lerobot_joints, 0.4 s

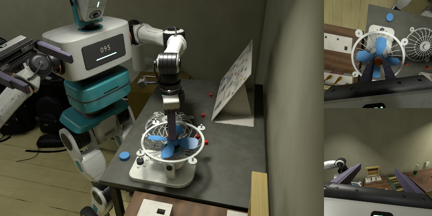R joints 31 61 40 137 -101 88 31, 414 -351 501, 96 22 -15, 20 -97 -14, 128. L joints 96 -7 -86 49 -88 97 -78, 537 -51 188, 0 0 -100, -72 69 0, 30. Torso joints 351. Base. Camera 1047 -591 773, -60 59 -54, 73 68 -6
{"right_j1.pos": 30.5, "right_j2.pos": 60.7, "right_j3.pos": 40.0, "right_j4.pos": 137.1, "right_j5.pos": -101.2, "right_j6.pos": 88.4, "right_j7.pos": 31.5, "right_grip.pos": 100, "left_j1.pos": 96.2, "left_j2.pos": -6.7, "left_j3.pos": -85.6, "left_j4.pos": 48.6, "left_j5.pos": -87.5, "left_j6.pos": 96.8, "left_j7.pos": -78.3, "left_grip.pos": 24, "t1.pos": 351.5, "forward.pos": 0.0, "left.pos": 0.0, "turn_left.pos": 0.0}

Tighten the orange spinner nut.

{"right_j1.pos": 30.6, "right_j2.pos": 60.8, "right_j3.pos": 40.0, "right_j4.pos": 137.1, "right_j5.pos": -101.1, "right_j6.pos": 88.4, "right_j7.pos": 31.5, "right_grip.pos": 100, "left_j1.pos": 96.1, "left_j2.pos": -6.4, "left_j3.pos": -85.4, "left_j4.pos": 49.4, "left_j5.pos": -87.9, "left_j6.pos": 96.9, "left_j7.pos": -131.0, "left_grip.pos": 0, "t1.pos": 351.5, "forward.pos": -0.1, "left.pos": 0.1, "turn_left.pos": 0.0}
